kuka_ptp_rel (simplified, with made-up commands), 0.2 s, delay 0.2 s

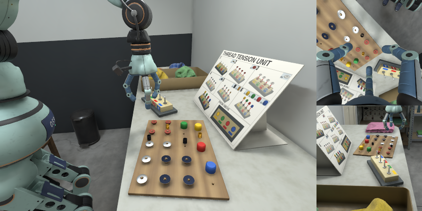R joints 28 25 109 5 39 -110, 399 -218 915, -1 0 -100, 20 98 0, 75, tips 0 -53 147, 36 21 144, -36 21 144. Torso joints 272. Camera 237 -686 1118, 37 83 -43, 90 -43 -5

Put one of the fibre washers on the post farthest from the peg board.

PTP_REL {A1 -2.90, A2 5.47, A3 -2.23, A4 -0.22, A5 -3.40, A6 5.06}
GRIP(42.7)
SET_thumb({thumb_x 0.0, thumb_y 8.2, thumb_z -8.5})
SET_index({index_x -2.3, index_y -1.2, index_z 0.3})
SET_middle({middle_x 2.3, middle_y -1.2, middle_z 0.3})
